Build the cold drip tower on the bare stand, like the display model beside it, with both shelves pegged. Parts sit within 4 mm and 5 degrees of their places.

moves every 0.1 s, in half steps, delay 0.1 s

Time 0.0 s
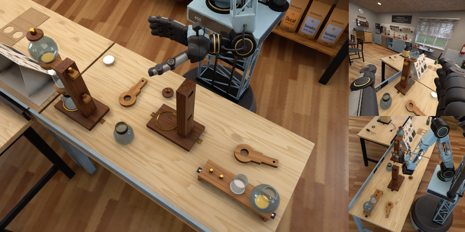C558 R483662419400507501500488599152t500408676i530590678m500590678r470590678e543555472

hold
Ri500503499r500503499
Ri500513494r500513494
Ri500520490r500520490
Ri500527483r500527483
Ri500521485r500521485
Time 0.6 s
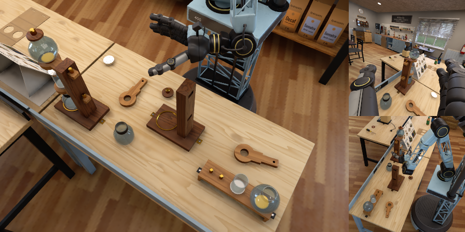C558 R483662419400507501500488599152t500408676i530606671m500590678r470606671e543555472

Ri500513490r500513490
Ri500507494r500507494
hold
Ri500501499r500501499
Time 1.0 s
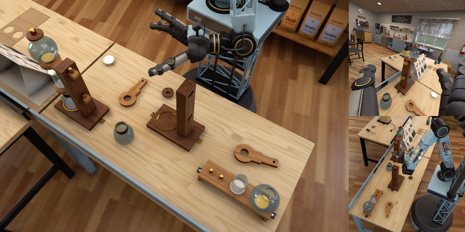C558 R483662419400507501500488599152t500407676i530624658m500590678r470624658e543555472

R497508514493508495500t500504500m500497500
R493522535483518490500t500507500m500493500
R493540555472530483500t500510500m500490500
R495554569465540475500t500510499m500490499
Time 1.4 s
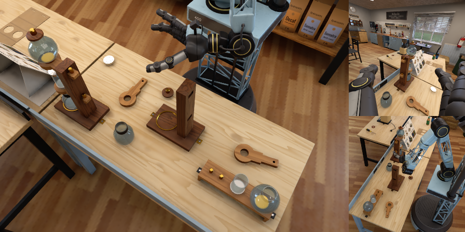C558 R482665424401512509508496600148t500413676i530625657m500584679r470625657e543555473

R503562572461546472500t500509499m500490499
R513564573459550472500t500508500m500490500
R525564568459552474500t500507500m500490500
R534560561461554474500t500506500m500490500
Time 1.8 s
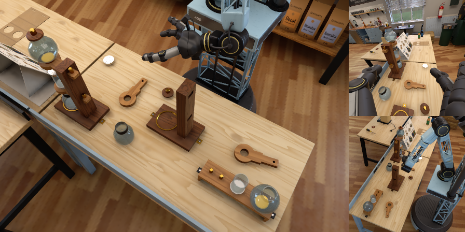C558 R484679440413536533542519589124t500424676i530625657m500571678r470625657e541555475

R541558552461556476500t500507500m500489500
R548556544462556480500t500507500m500489500
R556554535464558481500t500508499m500489500
R563550526466560481500t500509500m500489500
